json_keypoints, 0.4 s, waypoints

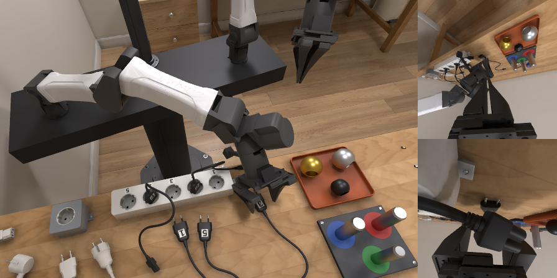R 543 129 33, 74 5 -67, -7 100 0, 60. L 372 288 228, 53 -39 -75, 58 81 -1, 3. Camera 700 -61 628, -53 20 -83, 38 92 -2
{"right": {"points": [454.3, 122.3, 113.1, 546.2, 89.0, 32.9, 540.3, 168.5, 32.8]}, "left": {"points": [307.8, 335.4, 318.1, 378.3, 297.7, 227.9, 364.9, 278.9, 228.1]}}

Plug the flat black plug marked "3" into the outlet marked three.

{"right": {"points": [455.4, 124.9, 94.1, 547.5, 90.4, 14.6, 542.5, 170.0, 14.2]}, "left": {"points": [307.9, 335.2, 318.2, 378.5, 297.6, 228.0, 365.0, 278.8, 228.3]}}
